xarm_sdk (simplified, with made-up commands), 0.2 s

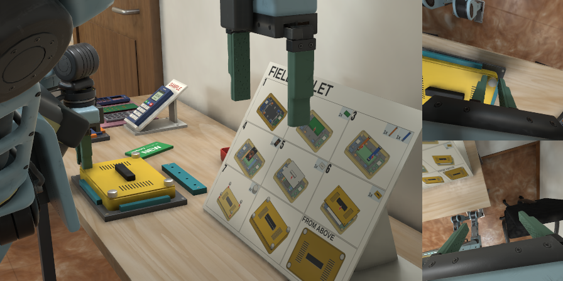R 365 -404 1101, -1 -1 -100, 0 -100 1, 110. L 350 343 810, -1 0 -100, -3 100 0, 25. Base. Camera 21 -1011 1283, 40 87 -31, 90 -43 -3
right.set_servo_cartesian([364.5, -403.9, 1101.4, 179.7, 0.5, -0.1])
right.set_gripper_position(850)
left.set_servo_cartesian([349.6, 342.7, 810.4, 179.8, -0.4, -178.5])
left.set_gripper_position(190)
base.move(0.0, 0.0, 0.0)

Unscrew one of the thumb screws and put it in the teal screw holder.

right.set_servo_cartesian([364.5, -403.9, 1101.6, 179.7, 0.5, -0.1])
left.set_servo_cartesian([349.7, 342.7, 810.3, 179.9, -0.3, -179.3])
